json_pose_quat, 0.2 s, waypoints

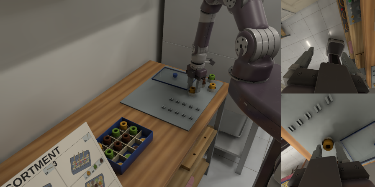R 3 -533 50, 0 0 -100, 19 -98 0, 46. L 425 231 267, 0 0 -100, 0 -100 0, 94. Base. Camera 682 311 727, -34 -76 -56, -91 40 0
{"right": {"position": [0.003, -0.533, 0.050], "rotation": [0.002, 0.995, 0.095, -0.001], "gripper": 0.046}, "left": {"position": [0.425, 0.231, 0.267], "rotation": [0.001, -1.000, 0.000, 0.001], "gripper": 0.094}, "base": [0.000, 0.000, 0.000]}

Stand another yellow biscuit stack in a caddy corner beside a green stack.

{"right": {"rotation": [0.005, 0.995, 0.095, 0.000], "gripper": 0.026}, "left": {"position": [0.425, 0.230, 0.268]}}
